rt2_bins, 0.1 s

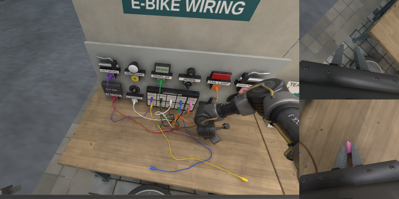R 454 -373 839, 21 -51 -83, -92 -39 1, 14. L 178 551 944, 40 17 -90, 39 -92 0, 28. Base. Head 0 52. Camera 126 0 1595, 62 0 -78, 0 -100 0

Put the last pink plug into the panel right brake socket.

0 123 127 142 135 134 147 254 128 128 128 128 128 128 191 128 128 128 128 128
